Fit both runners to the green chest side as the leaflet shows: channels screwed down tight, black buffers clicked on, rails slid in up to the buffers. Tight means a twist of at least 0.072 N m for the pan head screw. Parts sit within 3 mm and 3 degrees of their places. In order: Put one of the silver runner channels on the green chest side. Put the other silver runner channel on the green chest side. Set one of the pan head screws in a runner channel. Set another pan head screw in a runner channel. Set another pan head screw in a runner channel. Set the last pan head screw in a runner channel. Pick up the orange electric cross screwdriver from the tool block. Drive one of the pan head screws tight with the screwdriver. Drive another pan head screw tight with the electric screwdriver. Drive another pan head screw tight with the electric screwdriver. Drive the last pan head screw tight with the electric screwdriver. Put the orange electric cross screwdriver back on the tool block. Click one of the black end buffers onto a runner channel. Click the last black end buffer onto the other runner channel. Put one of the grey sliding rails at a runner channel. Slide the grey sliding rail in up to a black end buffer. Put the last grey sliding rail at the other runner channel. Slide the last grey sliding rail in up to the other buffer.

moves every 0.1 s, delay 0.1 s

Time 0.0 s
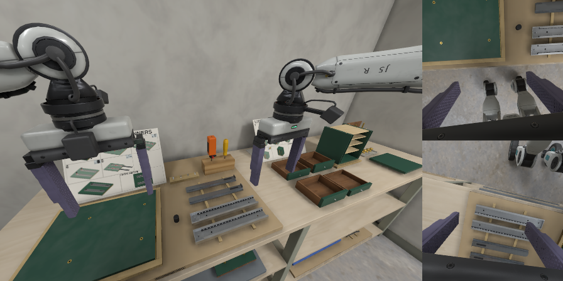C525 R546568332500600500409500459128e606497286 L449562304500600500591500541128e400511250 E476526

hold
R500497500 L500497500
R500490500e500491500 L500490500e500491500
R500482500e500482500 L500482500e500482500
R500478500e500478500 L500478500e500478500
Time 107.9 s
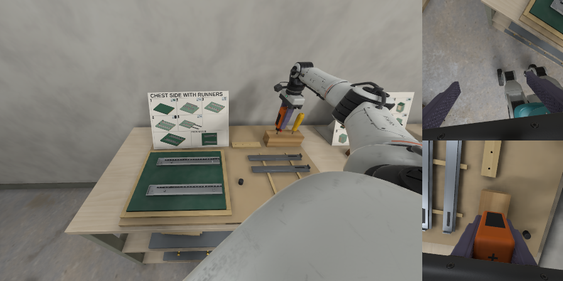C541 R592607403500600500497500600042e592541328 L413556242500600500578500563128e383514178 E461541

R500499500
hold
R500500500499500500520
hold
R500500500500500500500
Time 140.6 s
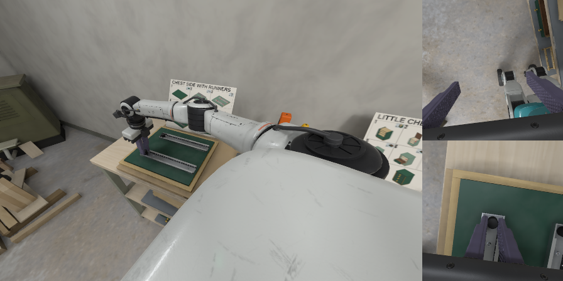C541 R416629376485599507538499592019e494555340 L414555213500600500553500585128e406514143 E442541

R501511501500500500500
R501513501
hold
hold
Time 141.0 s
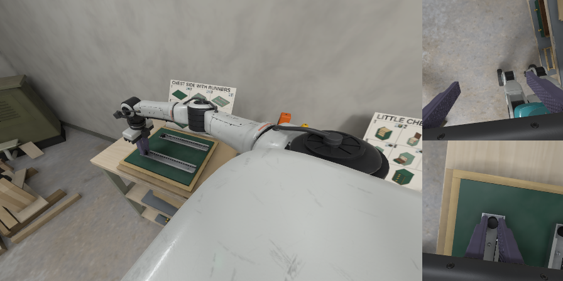C540 R415629377484598507538499592019e494555341 L414555213500600500553500585128e406514143 E442541

R500508501
R501504501
R500501501
R500498501
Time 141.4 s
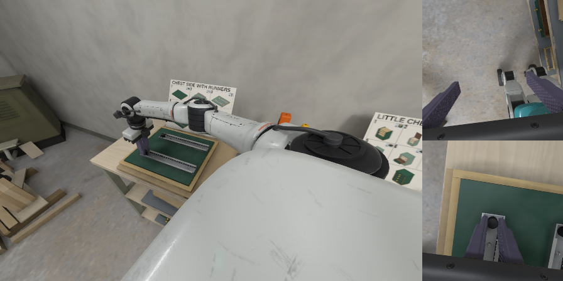C541 R416629376484599507538500593019e494555340 L414555213500600500553500585128e406514143 E442541

R500497501
hold
hold
R500500500
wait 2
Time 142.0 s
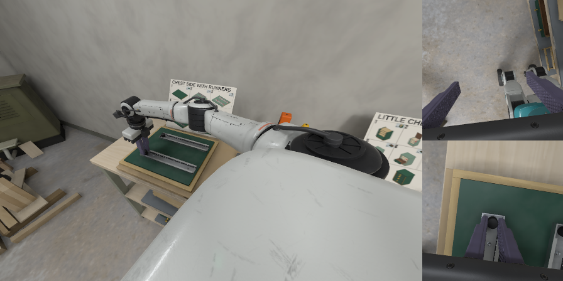C541 R416629376485599507538499592019e494555340 L414555213500600500553500585128e406514143 E442541

hold
R500500500500500500534
hold
hold
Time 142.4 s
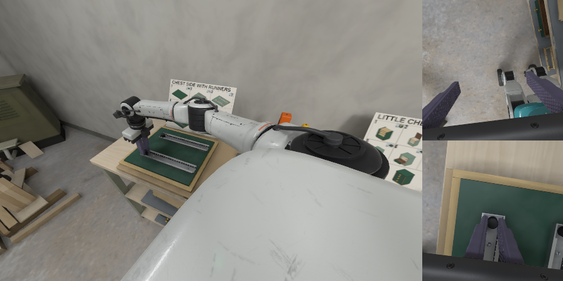C541 R416629376485599507538500592020e494555340 L414555213500600500553500585128e406514143 E442541

hold
hold
hold
R500497500
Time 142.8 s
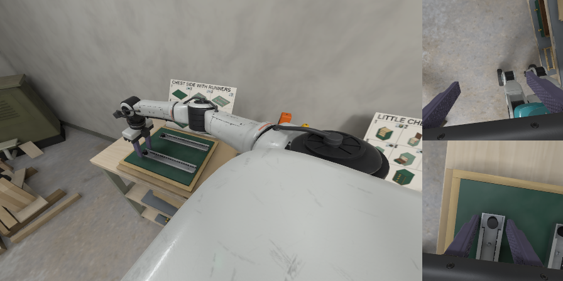C541 R416629376485599507538499592053e494555340 L414555213500600500553500585128e406514143 E442541

R500491501
R503485500
R509478498
R519478497499500499500
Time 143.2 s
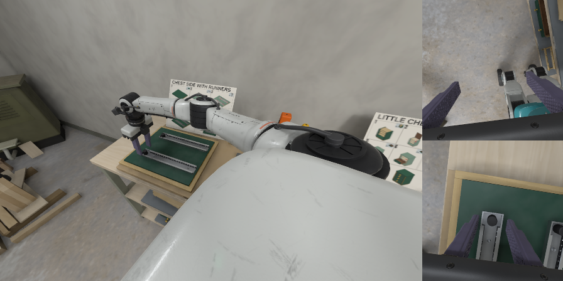C541 R418623376485599507538499592053e498552343 L414555213500600500553500585128e406514143 E442541

R534489494
R546500492499500498500
R552504491
R552504490498500498500
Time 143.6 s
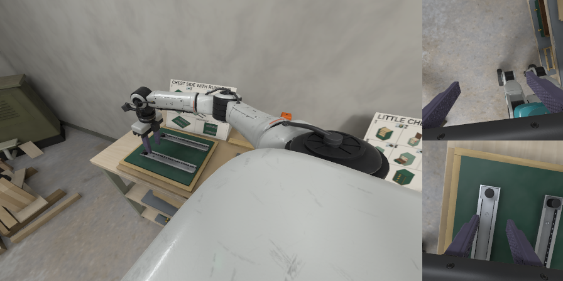C541 R436620373486599507538499592053e519552351 L414555213500600500553500585128e406514143 E442541

R551504490498500497500
R550504490498500497500
R551504490498500498500
R551504490498500498500
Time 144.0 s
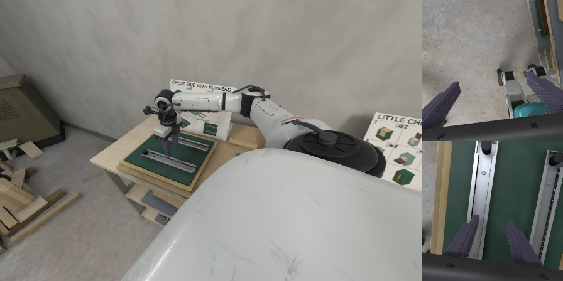C541 R459621369489599506538499592053e541551354 L414555213500600500553500585128e406514143 E442541

R551504491498500497500
R551504491498500497500
R551503491498500498500
R551503491498500498500
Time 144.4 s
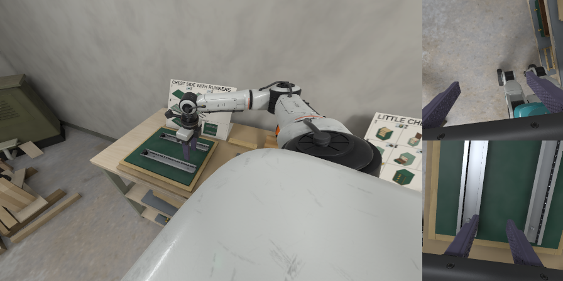C541 R482623364492600504538499592053e561545351 L414555213500600500553500585128e406514143 E442541

R550503491498500497500
R550503490
R550503490499500498500
R550503490499500498500
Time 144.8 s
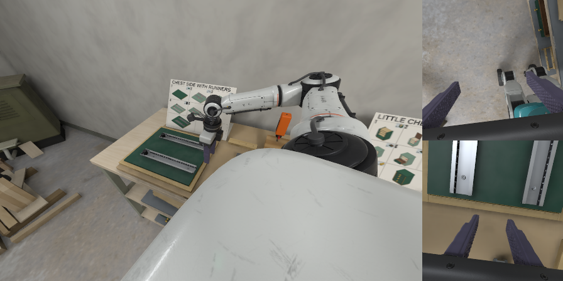C541 R504624360495600503538500592053e578536343 L414555213500600500553500585128e406514143 E442541

R550503491498500498500e531479476
R550503491498500497500e530480474
R550503491
R549503491499500498500
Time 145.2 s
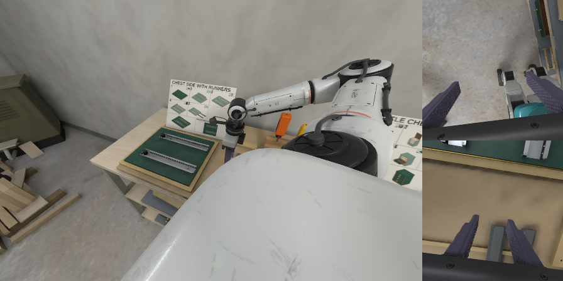C541 R527626356498600501538500592053e592526331 L414556213500600500553500585128e406514143 E442541

R542502493499500498500
R533502494499500498500
R522501496
R513501498
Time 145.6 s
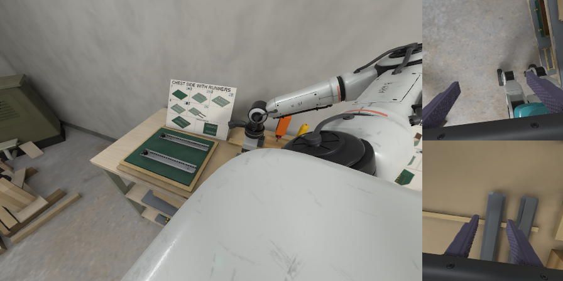C541 R542626353499600500538500592053e597519322 L414556213500600500553500585128e406514143 E442541

hold
hold
R500500500
hold
R502500499
